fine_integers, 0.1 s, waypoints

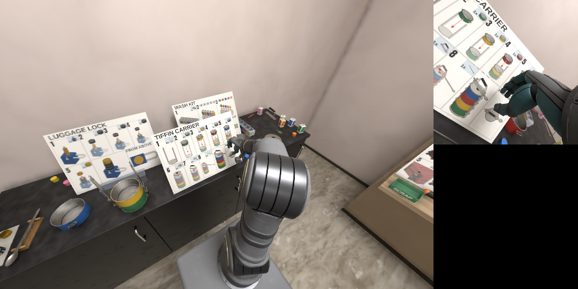R 426 -207 151, 36 2 -93, 93 -7 35, 24, tips 12 21 104, 18 57 105, 3 58 105. Base. Head -30 42. Camera 12 117 654, 64 -37 -67, -50 -87 0
42577,-20695,15123,20985,19696,4044,2396,1241,2079,10439,1789,5705,10483,347,5765,10522,0,0,0,-5228,7344

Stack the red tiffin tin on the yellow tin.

42546,-20706,15145,20879,19653,3970,2478,1234,2023,10386,1786,5724,10487,460,5792,10437,589,-8854,1,-5180,7321
